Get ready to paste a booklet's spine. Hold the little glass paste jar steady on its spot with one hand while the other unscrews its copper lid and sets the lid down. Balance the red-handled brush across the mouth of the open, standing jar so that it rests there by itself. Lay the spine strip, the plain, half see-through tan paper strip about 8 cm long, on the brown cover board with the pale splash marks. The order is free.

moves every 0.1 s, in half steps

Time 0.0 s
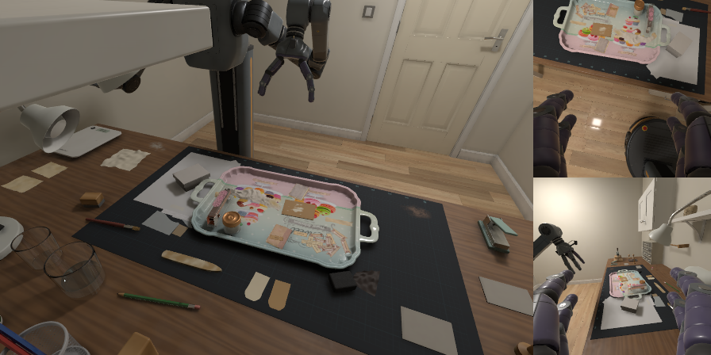C536 R378545451590507458457503410151t522413676i522587676m478587676r478413676e327591572 L517572472489590458401496516151t522588676i522412676m478412676r478588676e557572581

Rt500501500i500499500m500499500r500501500 Lt500499500i500501500m500501500r500499500
R512498494502504502500t500509500i500491500m500491500r500509500 L494496490498500500500t500491500i500509500m500509500r500491500
R530496485504510506500t500512500i500488500m500488500r500512500 L485490474496500500500t500488500i500512500m500512500r500488500
R555494473508518510500t500511500i500489500m500489500r500511500 L473482451492502502500t500489500i500511500m500511500r500489500
R575492464512526512500t500507499i500490499m500490499r500510499 L466476433490502502500t500493500i500511500m500511500r500489500
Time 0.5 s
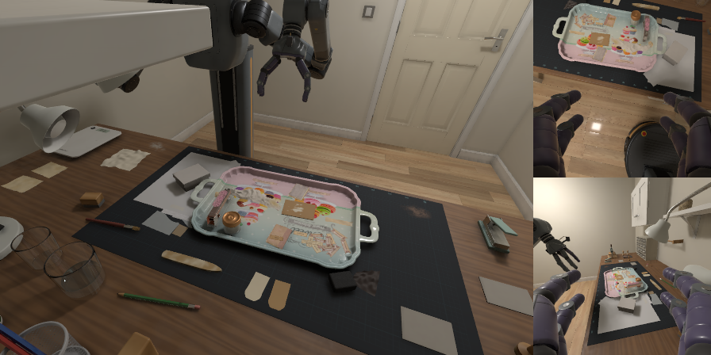C536 R386544447585514450449505414129t522426676i522574676m478574676r478426676e326590571 L512569464488588454402496517129t522574676i522426676m478426676r478574676e561570575

R587488458514530514500t500505500i500489500m500489500r500511500 L458472423488502502500t500495500i500511500m500511500r500489500
R591486456514530516500t500505500i500489500m500489500r500511500e483468456 L454470417486502502500t500495500i500511500m500511500r500489500
R591486456514530516500t500507500i500488500m500488500r500512500e490462438 L454468415486502502500t500494500i500511500m500511500r500489500
R593488456514532516500t500508500i500489500m500489500r500511500e498456422 L454468417484504502500t500493500i500511500m500511500r500489500
R593488456514532518500t500508500i500489500m500489500r500511500e512454408 L454468417484504504500t500492500i500511500m500511500r500489500
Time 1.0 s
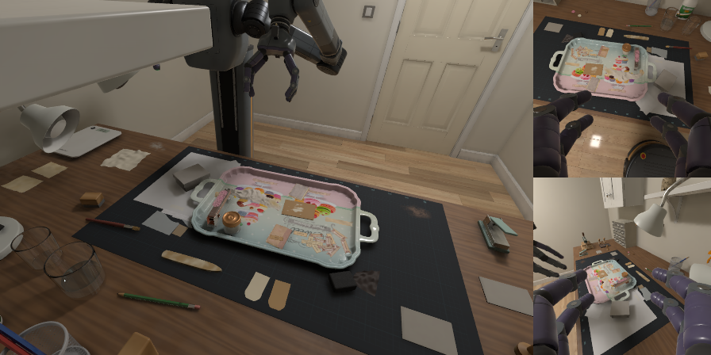C536 R411542434565533431426505433101t522437676i522556676m478556676r478444676e323582557 L500561441486582445402497520102t522564676i522443676m478443676r478557676e570559550

R593486456514530518500t500508500i500488500m500488500r500512500e531452399 L454468417484502504500t500491500i500512500m500512500r500488500
R585486460514528514500t500509500i500488500m500488500r500512500 L454468417484502504500t500491500i500512500m500512500r500488500
R573488464512526512500t500509500i500488500m500488500r500512500 L454468419484504502500t500491500i500512500m500512500r500488500
R561492472510522512500t500509500i500495500m500495500r500505500 L460470427486504502500t500491500i500512500m500512500r500488500
R551492475508518510500t500511500i500495500m500495500r500505500 L466474437488502504500t500490500i500511500m500511500r500489500
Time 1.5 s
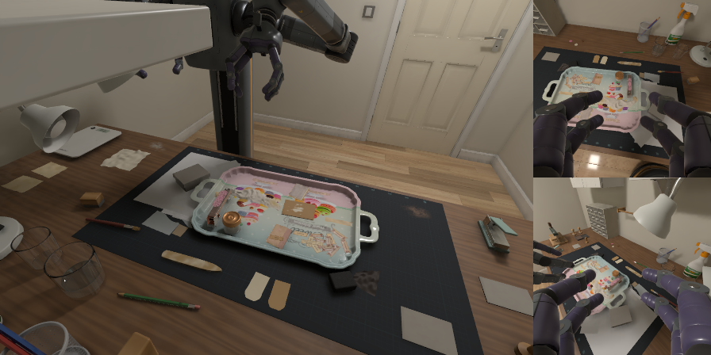C536 R430540424543548423412501452072t522451676i522542676m478542676r478458676e334570533 L489553419484575436403498522069t522550676i522461676m478461676r478539676e572542529

R534494485506512506500t500512500i500496500m500496500r500504500 L471478447488502504500t500489500i500505500m500505500r500495500
R516496494502506504500t500501500i500497500m500497500r500503500 L475482455490502502500t500488500i500504500m500504500r500496500
Rt500508499i500484497m500484497r500516497 L481488469t500499499
Rt500504500i500499500m500499500r500501500 Lt500492498i500515496m500515496r500485496
Rt500511498i500489497m500489497r500511497 Lt500495500i500501500m500501500r500499500
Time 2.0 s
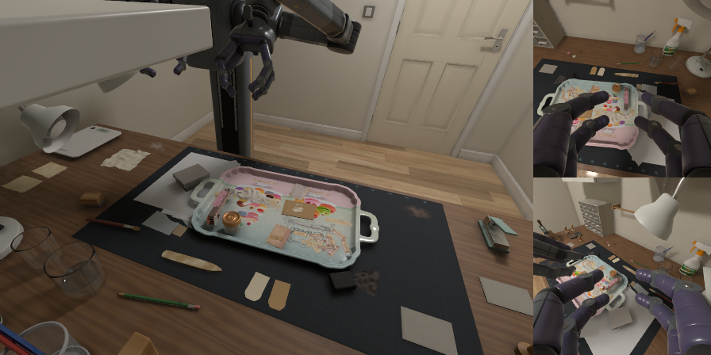C536 R433539422538550422410500456051t522463676i522532675m478532675r478468675e338566527 L484550410483572433403498523045t522537675i522473674m478473674r478527674e571533522

Rt500501500i500507501m500507501r500493501 Lt500496501
Ri500506501m500506501r500494501 L502498500498500500500t500499501
Lt500499500i500497500m500497500r500503500
L498500500
Rt500499500 Li500499500e498516498
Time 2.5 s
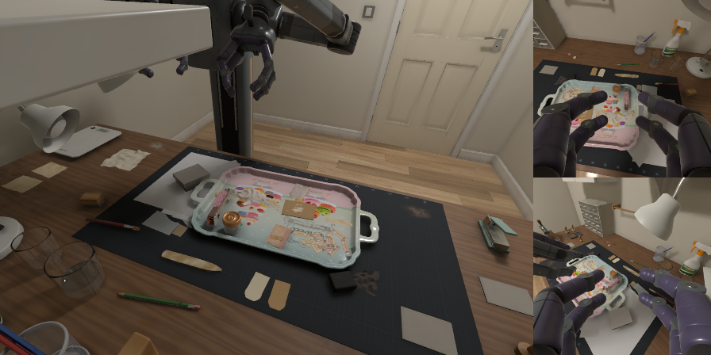C536 R433539422538550422410500456055t522463676i522537676m478537676r478463676e338566527 L484550410483571432403499523048t522534676i522467676m478467676r478533676e571534522

hold
Le496522496
hold
Le494526496
Re504504502 Le494530494
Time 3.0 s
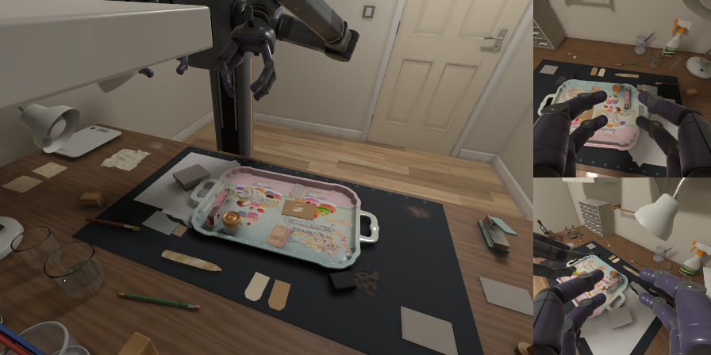C536 R433539422538550422410500456056t522463676i522537676m478537676r478463676e338566527 L484550410483571432403499523048t522534676i522467676m478467676r478533676e570540521

Le492530494
Le492526494
Le490530494
Le488534494
Le486538494
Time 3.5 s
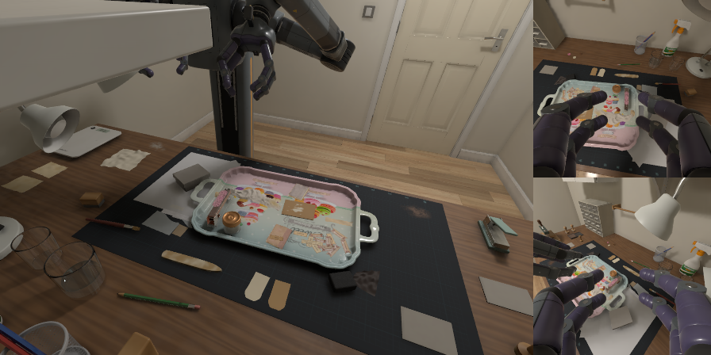C536 R433539422538550422410500456056t522463676i522537676m478537676r478463676e339567527 L484549410483571432403498523048t522534676i522467676m478467676r478533676e567548519

Le484538492
hold
hold
hold
hold
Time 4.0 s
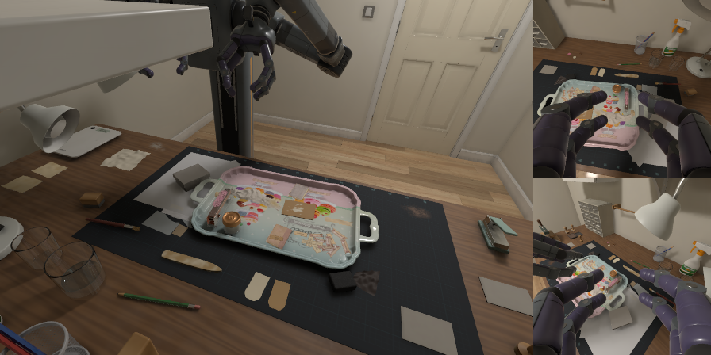C536 R433539422538550422410500456056t522463676i522537676m478537676r478463676e339567527 L484550410483571432403499523048t522534676i522467676m478467676r478533676e565552518

L492494486498502502500
L483488468494502502500
L473482455492502500500
L467478447492502502500
L473480453492502502500e505416478
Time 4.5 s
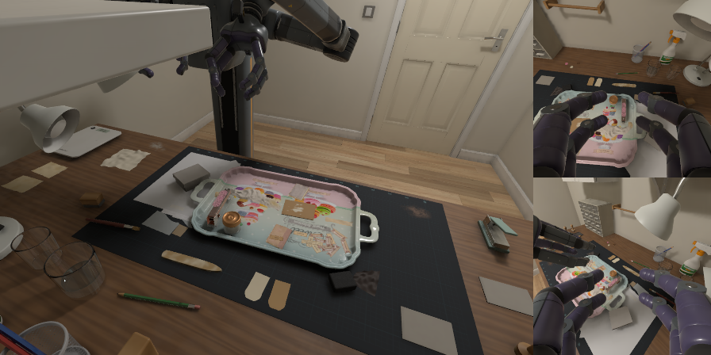C536 R433539422538550422410500456056t522463676i522537676m478537676r478463676e339567527 L479546401481568429403499525048t522534676i522467676m478467676r478533676e567538513

L485486468492500502500e496456484
L489490474494502502500e490506482
L487490474496502502500e481538473
L485490474496502502500e477542471
L485492478496500502500e477536475
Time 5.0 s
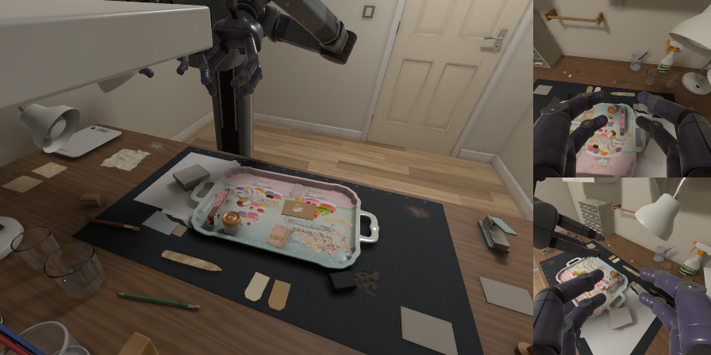C536 R433539422538550422410500456056t522463676i522537676m478537676r478463676e339567527 L475543392480564426403499526048t522534676i522467676m478467676r478533676e563538506

L487492480496500500500
L489490480496500500500
L490494482496502500500
L490494482496502500500
L492494486496500500500
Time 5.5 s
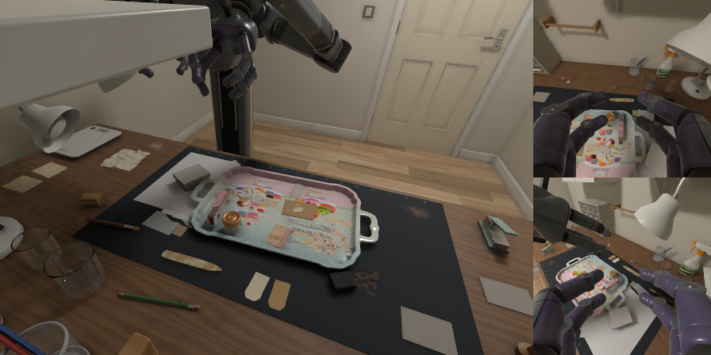C536 R433539422538550422410500456056t522463676i522537676m478537676r478463676e339567527 L472541387479562424404500526048t522534676i522467676m478467676r478533676e558544501

hold
hold
hold
hold
Re488488498
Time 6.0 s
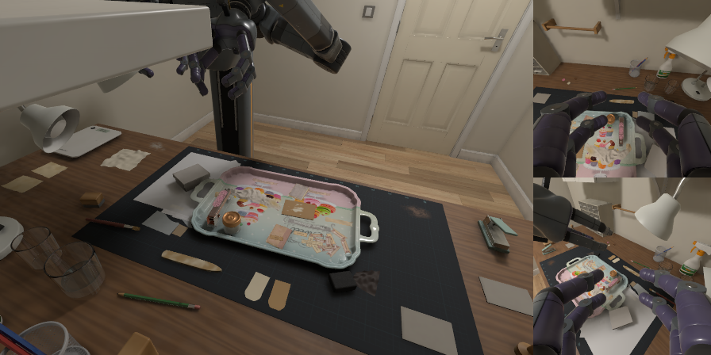C536 R433539422538550422410500456056t522463676i522537676m478537676r478463676e339567527 L471541387479561424404500526048t522534676i522467676m478467676r478533676e557545500

Re470468497
Re462452497 L498498500
Re460446499
Re462446501
Re466444501
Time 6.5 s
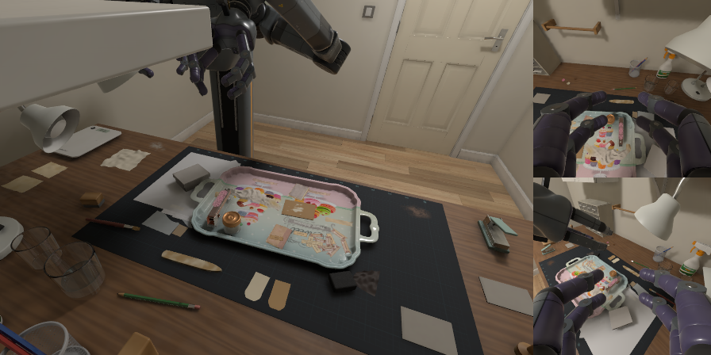C536 R433539422538550422410500456056t522463676i522537676m478537676r478463676e330554527 L471540387479561424404500526048t522534676i522467676m478467676r478533676e557545500

Re470444501
Re470444503
Re474442503
Re478442503
Re482444504
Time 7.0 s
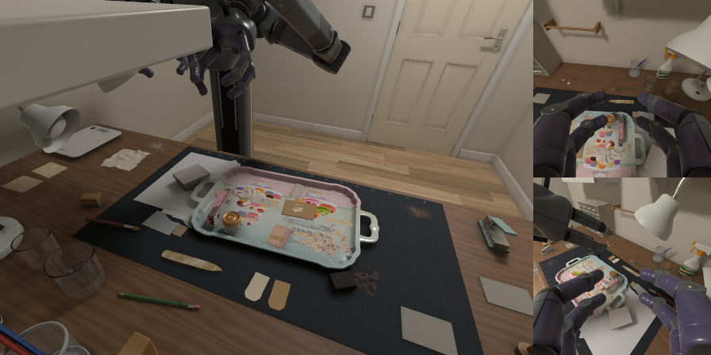C536 R433539422538550422410500456056t522463676i522537676m478537676r478463676e322539527 L471540387479561424404500526048t522534676i522467676m478467676r478533676e557545500

Re482442506
Re486452506
hold
hold
hold
hold
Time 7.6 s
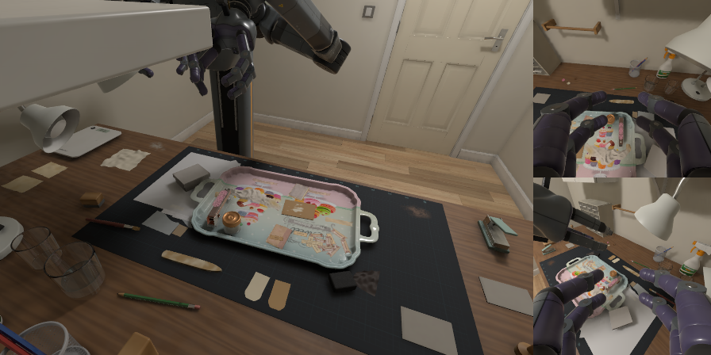C536 R433539422538550422410500456056t522463676i522537676m478537676r478463676e320530528 L471540387479561424404500526048t522534676i522467676m478467676r478533676e557545500

R500502500 L500502502
R500510500e500506500 L500510502e502510500
R500520500e500518500 L500520500e500524500
R500530500e500530500 L500530498e498534500
R500538500e498534502 L500538498e502532502
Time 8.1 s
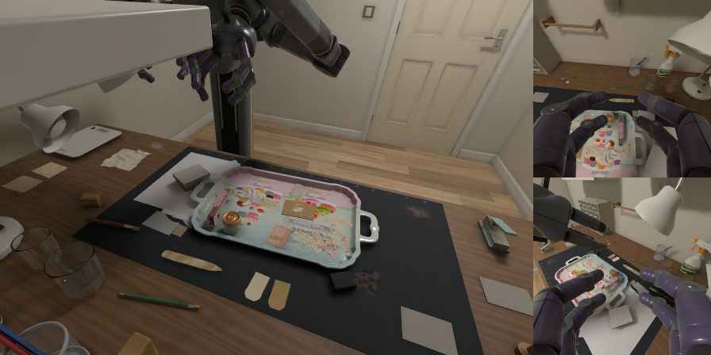C536 R433542422538550422410500456056t522463676i522537676m478537676r478463676e320533528 L471544387479561424404500526048t522534676i522467676m478467676r478533676e557549500

R500548500e498542502 L500546502e504538504
R500544500e500542500 L500544502e502540502
R500542502e500542500 L498544500e500542500
R500542502e500542500 L500544500e500542502
R500536500e500538500 L500536500e500536500
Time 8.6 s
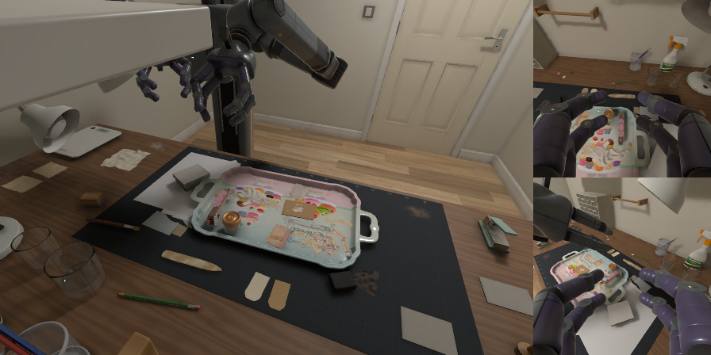C536 R433555422538550422410500456056t522463676i522537676m478537676r478463676e320545528 L471556387479561424404500526048t522534676i522467676m478467676r478533676e558560501

R500534500e500536500 L500534500e502534500
R500536500e500538500 L500536500e500540500
R500536500e500538500 L500538502e500540500
R500538500e500538500 L500540500e502538500
R500544502e498542500 L500542500e500542500
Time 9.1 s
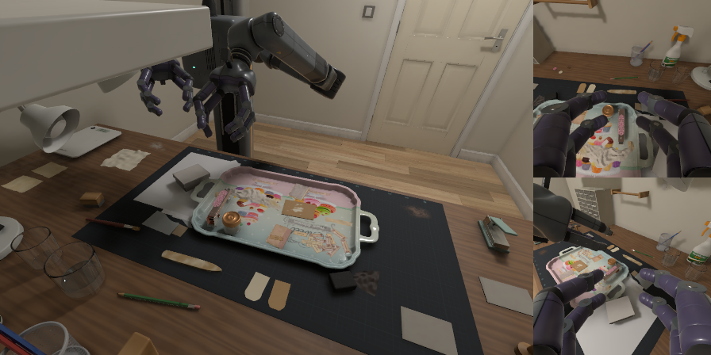C536 R433566422538550422410500456056t522463676i522537676m478537676r478463676e320555528 L471568387479561424404500526048t522534676i522467676m478467676r478533676e558570501

R500540500e500542500 L500540500e500544500
R500540500e500542500 L500540502e500542500
R500540500e500542500 L500542502e500542500
R500542500e498542502 L500542500e500542500
R500540500e500542502 L500540500e500542500
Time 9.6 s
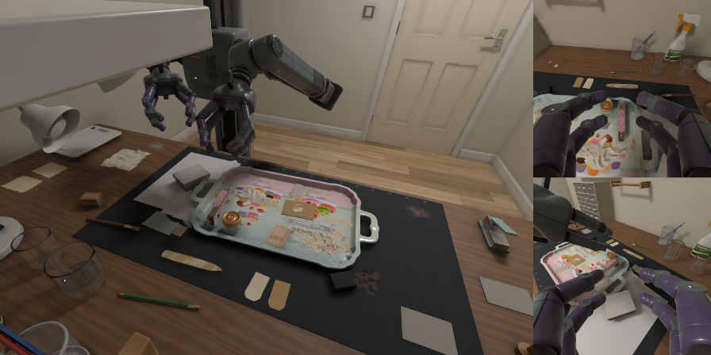C536 R434578422538550422410500456056t522463676i522537676m478537676r478463676e320567528 L471579387479561424404500526048t522534676i522467676m478467676r478533676e558582501

R498540500e498540502 L500538500e500540500
R500538502e500538500 L498536500e500540500
R500536502e500536500 L500534500e500538500
R500534500e500536500 L500536500e500536500
R500536500e500536500 L500538500e502536500
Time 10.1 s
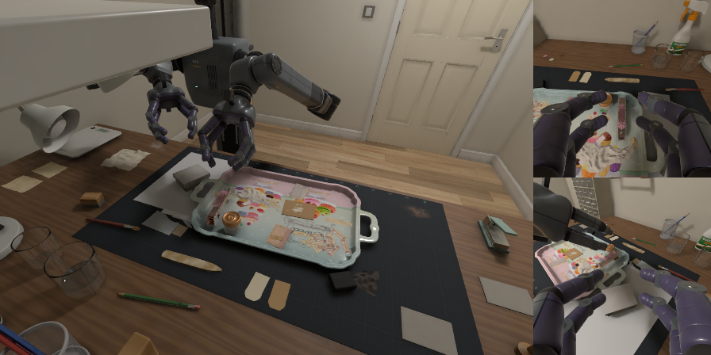C536 R433587422538550422410500456056t522463676i522537676m478537676r478463676e320577528 L471588387479561424404500526048t522534676i522467676m478467676r478533676e558592501

R500538500e500540500 L500538500e500540500
R500536500e500538500 L500534502e500540500
R500526500e500534500 L498526502e498538496
R500516500e500524500 L500516500e498528496
R500506500
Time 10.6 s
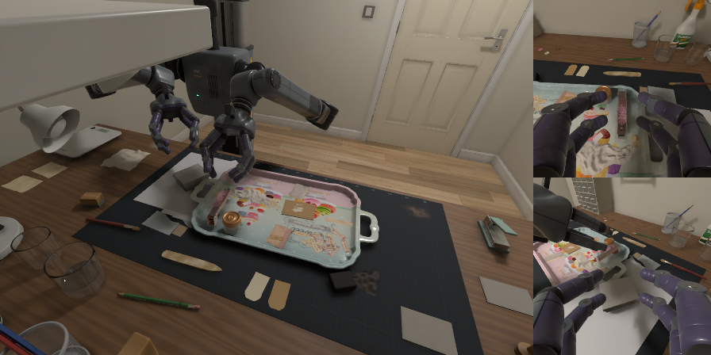C536 R433596422538550422410500456056t522463676i522537676m478537676r478463676e320586528 L471598387479562424404500526048t522534676i522467676m478467676r478533676e557602500

L500500500
hold
hold
hold
L496514490t500496500i500504500m500504500r500496500
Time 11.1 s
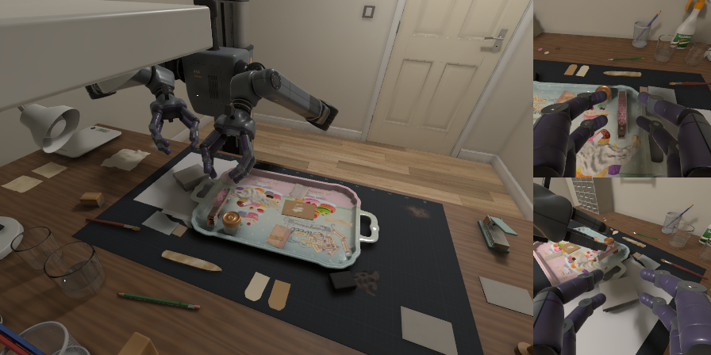C536 R433596422538550422410500456056t522463676i522537676m478537676r478463676e320586528 L471598387479561424404500526048t522534676i522467676m478467676r478533676e557602500

L491530476t500493499i500511498m500510498r500490498
L489542466t500497500i500503500m500502500r500498500
L489546464500500502500t500491498i500512497m500511497r500488497
L493540472t500501500i500497501m500498501r500502501
L494532482
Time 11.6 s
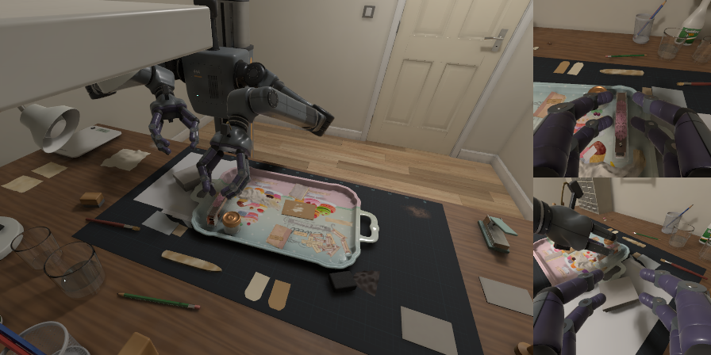C536 R433596422538550422410500456056t522463676i522537676m478537676r478463676e320586528 L469608379479562424404499526029t522525675i522477674m478476674r478523674e553608497

L496526490r500506502
L498524494t500502501
L498524496
L498522498
Lm500499500
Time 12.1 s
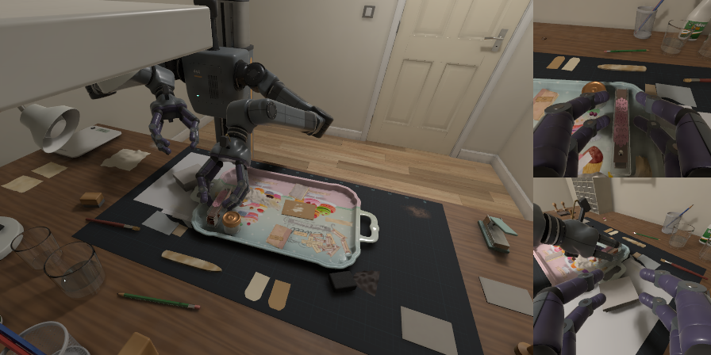C536 R433596422538550422410500456056t522463676i522537676m478537676r478463676e320586528 L468615377479561424404499526040t522530676i522471676m478471676r478529676e553609498

L500504500
hold
hold
Lt500495500i500504500m500504500r500496500
Lt500488500i500512500m500512500r500488500
Lt500487500i500512500r500488500
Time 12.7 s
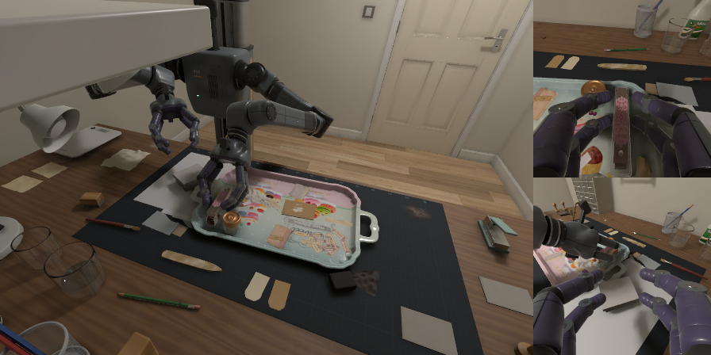C536 R433596422538550422410500456056t522463676i522537676m478537676r478463676e320586528 L468615377479561424404499526025t522522676i522478676m478477676r478522676e553609498

Lt500487500i500512500m500512500r500487500
Lt500497499i500503499m500503499r500496499
Lt500496498i500508497m500507498r500493497
Lt500496498i500508497m500507497r500494497
Lt500494498i500510497m500510497r500491497
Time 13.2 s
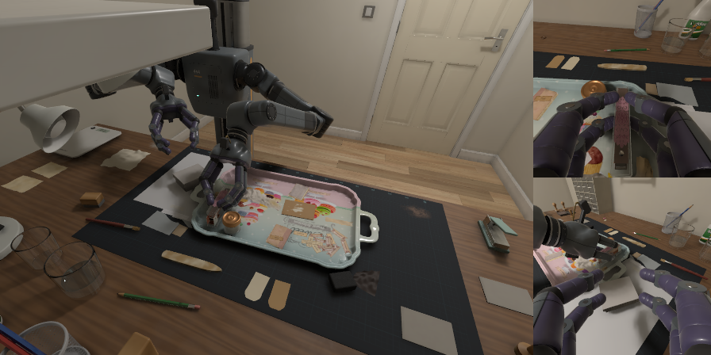C536 R433596422538550422410500456056t522463676i522537676m478537676r478463676e320586528 L468615376479561424404499526006t522512674i522487675m478485675r478515675e553609498

Lt500495498m500510496r500490496
Lt500495498i500510496m500510496r500488496
Lm500510496r500488495
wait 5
L500478502
L500452500t500493497i500512495m500512495r500487495
L506424498t500494497i500511495r500488495
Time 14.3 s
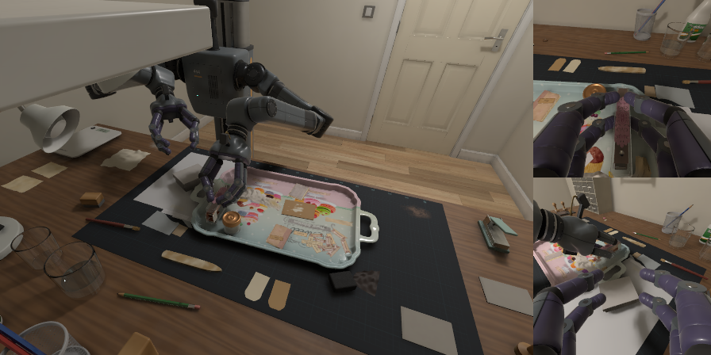C536 R433597422538550422410500456056t522463676i522537676m478537676r478463676e320586528 L468611376479561424404500526005t522511674i522487675m478486675r478514675e552608497

L516412498t500493497i500513494m500513495r500486494e485488478
L550432489t500492496i500515493m500515494r500484493
L583464480t500491496i500516493r500483493
L601486477
L603494477
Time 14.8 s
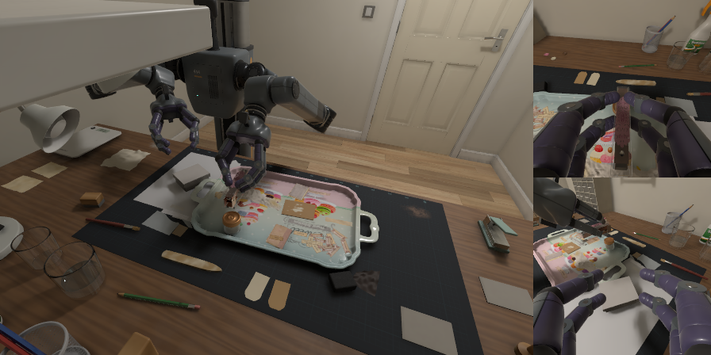C536 R434596422538550422410500456056t522463676i522537676m478537676r478463676e320586528 L484597373479562424404499526005t522511674i522487675m478486675r478514675e556603499

L601498477e531476533
L601498475e525480529
L603500475e523482529
L605498477e517486522
L603498479500500498500
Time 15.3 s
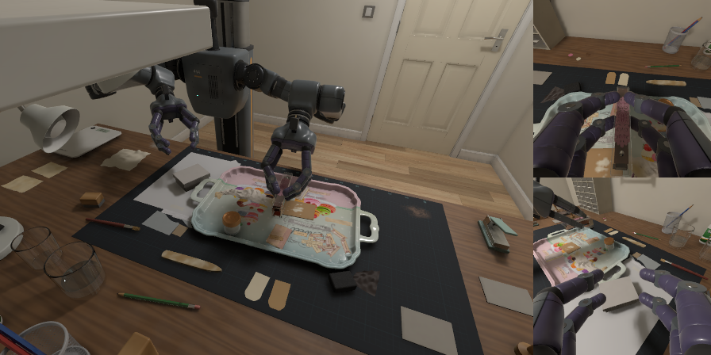C536 R433596422538550422410500456056t522463676i522537676m478537676r478463676e320586528 L512597366479561424404499527005t522511674i522487675m478486675r478514675e563597507

L601498477
L601500475
L603500477
L603498477e492504488
L601496477
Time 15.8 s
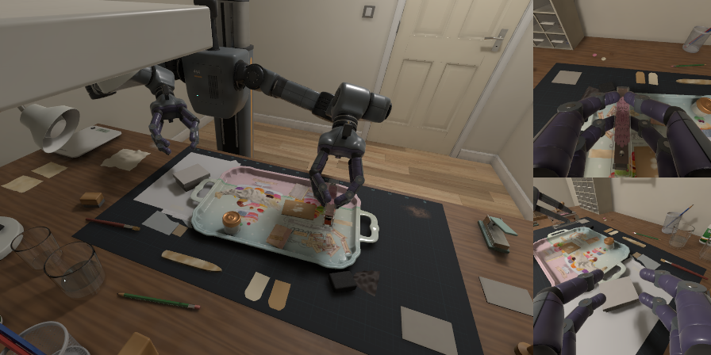C536 R434596422538550422410500456056t522463676i522537676m478537676r478463676e320586528 L541597360479562424404500527005t522511674i522487675m478486675r478514675e563597507

L599500477
L601500477
L597498479e475502463
L587498480e471498459
L577500480
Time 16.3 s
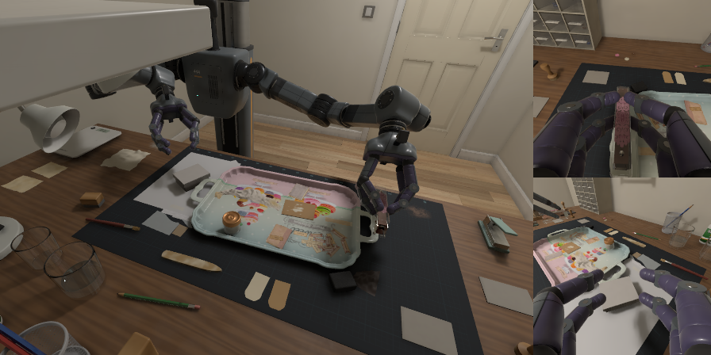C536 R434596422538550422410500456056t522463676i522537676m478537676r478463676e320586528 L567597354478562424404499528005t522511674i522487675m478486675r478514675e558597498

L568502484
L562504486
L554516487
L540542489
L526558493
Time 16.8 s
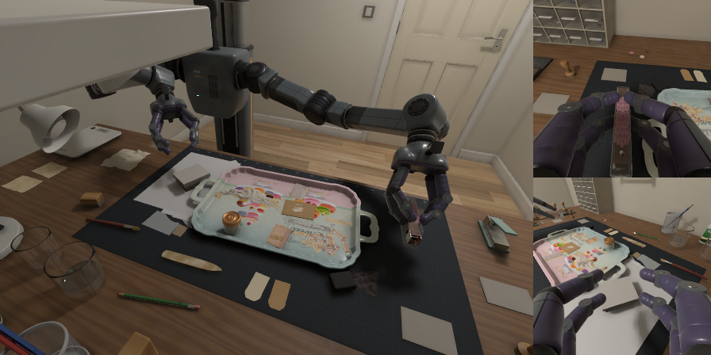C536 R433596422538550422410500456056t522463676i522537676m478537676r478463676e320586528 L582600350478562424404499527005t522511674i522487675m478486675r478514675e552591491

L510554496
L502540500
L500528502
L500522502
L500524500
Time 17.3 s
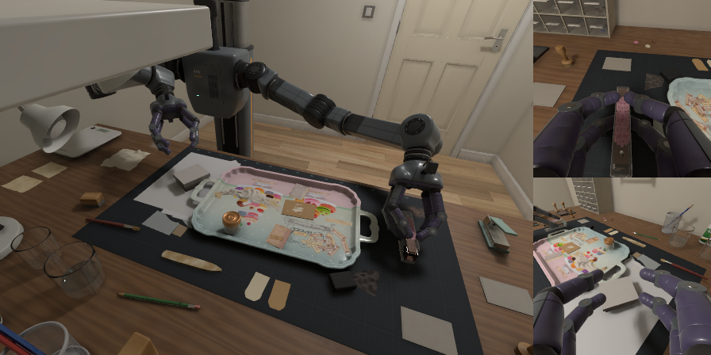C536 R433596422538550422410500456056t522463676i522537676m478537676r478463676e320586528 L585613349479562424404500527005t522511674i522487675m478486675r478514675e552596492

L498520500
hold
hold
hold
L500500500t500493497i500513495m500511496r500487495
Lt500497499i500505498m500504499r500495498
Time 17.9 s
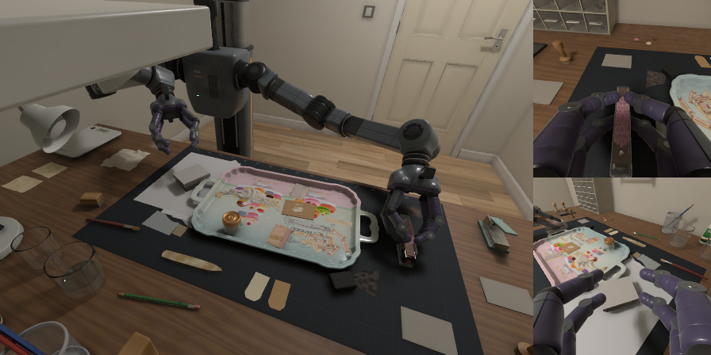C536 R434596422538550422410500456056t522463676i522537676m478537676r478463676e320586528 L585616349479562424404500527005t522511674i522487675m478486675r478514675e553597493

Lt500501500i500499500m500499500r500501500
Lt500502500i500498500m500498500r500502500
Lt500504500i500496500m500497500r500503500
Lt500505500i500495500m500497500r500504500
Lt500513501i500488500m500489500r500511500
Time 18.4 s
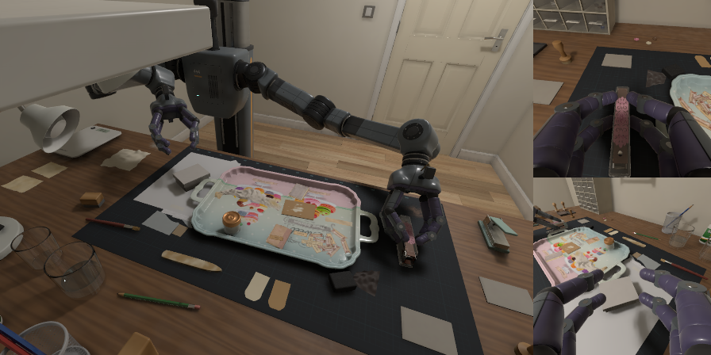C536 R433596422538550422410500456056t522463676i522537676m478537676r478463676e320586528 L584616349479562424404500527015t522516674i522482675m478481675r478519675e552597493

Lt500514501i500487501m500488500r500512500
Lt500511501i500489501r500510500
hold
Lm500498500
Lt500501500
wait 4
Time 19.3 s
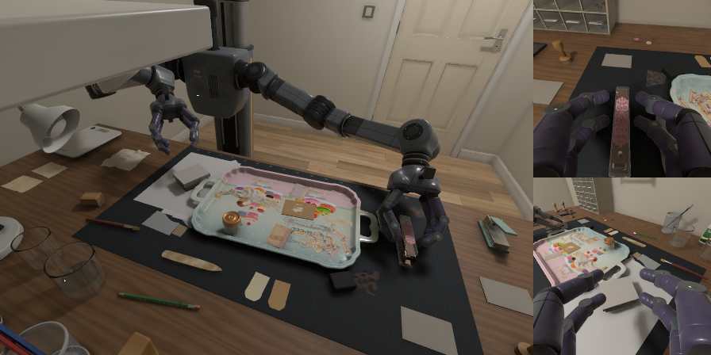C536 R433596422538550422410500456056t522463676i522537676m478537676r478463676e320586528 L584616349479562424404500527041t522530676i522470676m478470675r478530676e552597493

R512504486498498498500 L500478504t500499500i500503500m500502500r500498500
R527508469494498496500 L500452506t500494499i500509498m500508498r500492498
R543514449490498494500 L496426510502502498500t500498499i500504499m500503499r500497499
R554514435486498494500 L486414514504506496500t500501501i500497501m500498501r500502501
R560518430486498494500 L458428515506514490500t500503501i500495501
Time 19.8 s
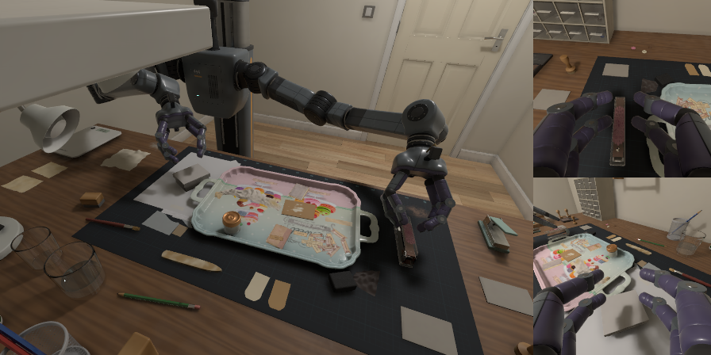C536 R442599412541544420411500454056t522463676i522537676m478537676r478463676e328589522 L583602351479563425404501528034t522528675i522474675m478474675r478527675e553591492

R564518428484498492500 L426456514510522484500
R564520426484498492500 L408478512513526480500e488498486
R564520426484498492500 L404490511515528480500e480502481
R562520426484498492500 L404496511515530480500
R558524428486498494500 L404494513515530480500
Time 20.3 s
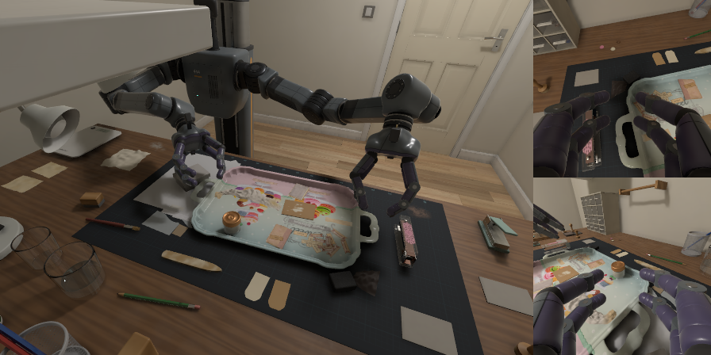C536 R460604391546530416412500452056t522463676i522537676m478537676r478463676e347595512 L560596355475575439415513551039t522529676i522471676m478471676r478529676e550590489

R550528435490500496500 L404494513515528480500
R539528445492500496500 L402494511515528480500
R527524457 L402496511515528480500
R515520468 L402494511513530480500
R511516476 L404494511513528480500
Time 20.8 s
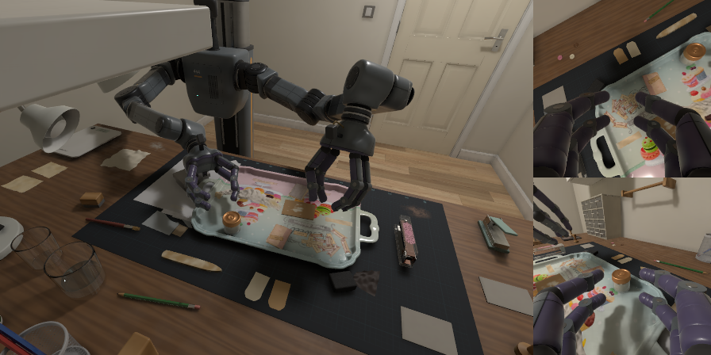C536 R470611377547525415412500452056t522463676i522537676m478537676r478463676e363597507 L533595359476586455435520573040t522529676i522471676m478471676r478529676e543587482

R511512480 L404494511515528480500
R508512482 L400496511515526480500
R508512484 L396498511515522480500
R502506490 L394500509514516482500
L394502505514508484500e431484464
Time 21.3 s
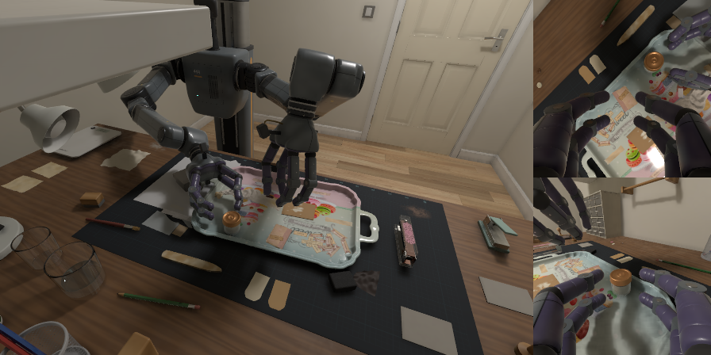C536 R473614373547524415412500452056t522463676i522537676m478537676r478463676e369596506 L506594362485595472456519588040t522529676i522471676m478471676r478529676e529582473

R498498500e500500500 L400504503514502484500
Re500494500 L410506502512500486500
L432504502508500490500
L452506503506500492500
L466502501504500494500
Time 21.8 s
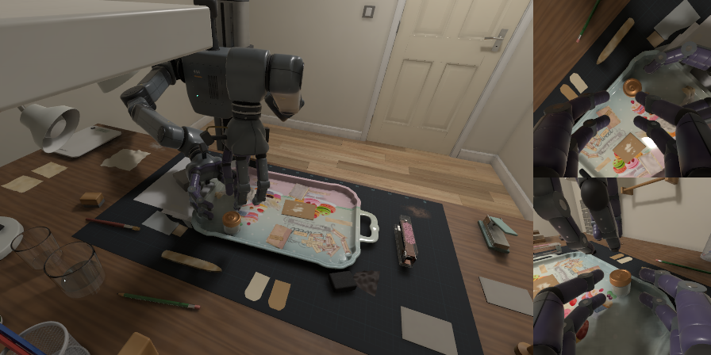C536 R472614373547524415412500452056t522463676i522537676m478537676r478463676e369596506 L485596363496598482459515590040t522529676i522471676m478471676r478529676e514578467

L470502501504498496500
L472500501504498496500
L474502499
L484500500
hold
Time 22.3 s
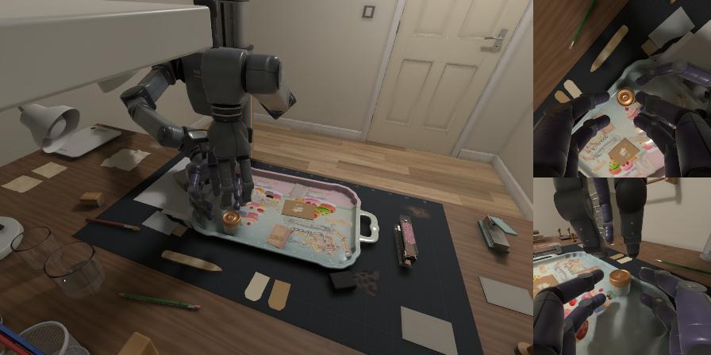C536 R472614372547524415412500452056t522463676i522537676m478537676r478463676e369596506 L478597363499599484458514590040t522529676i522471676m478471676r478529676e508575466

L502498500500500500500
L500500500
hold
hold
hold
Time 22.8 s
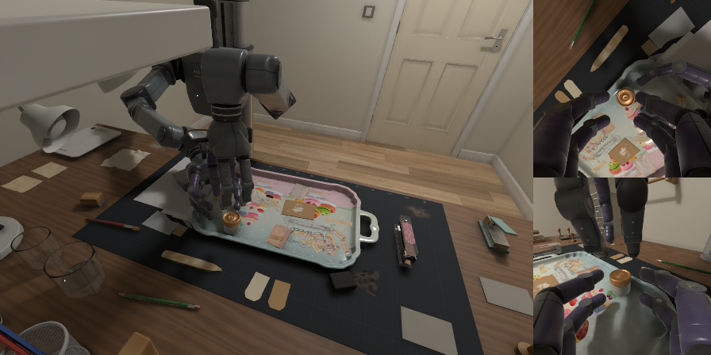C536 R472614372547524415412500452056t522463676i522537676m478537676r478463676e369596506 L479597363499599484458514590040t522529676i522471676m478471676r478529676e508575466

R508504486
R517508472
R519510472
R517508476
R513506478
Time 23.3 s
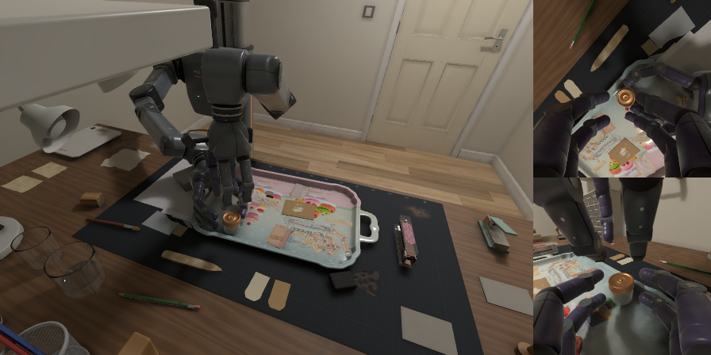C536 R477616366547524415412500452056t522463676i522537676m478537676r478463676e378594505 L479597363499599484458514590040t522529676i522471676m478471676r478529676e508575466

R511504480
R511504480
R510504482498502500500
R504502488
hold
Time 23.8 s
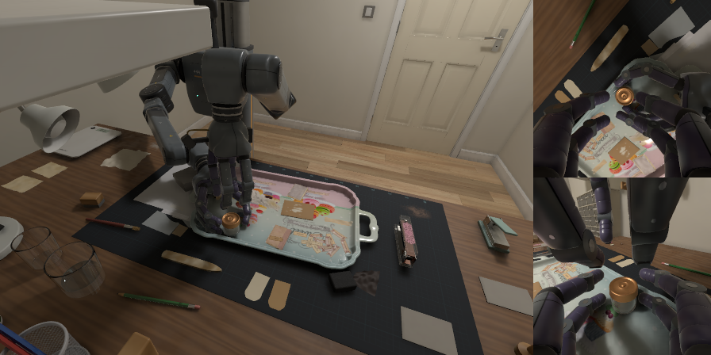C536 R479617362546524415412500452056t522463676i522537676m478536676r478463676e388593506 L479597363499599484458514590040t522529676i522471676m478471676r478529676e508575466

R498500498500500500500
hold
R500500500m500502500
Rm500503500
Rt500503500i500497500m500498500r500503500
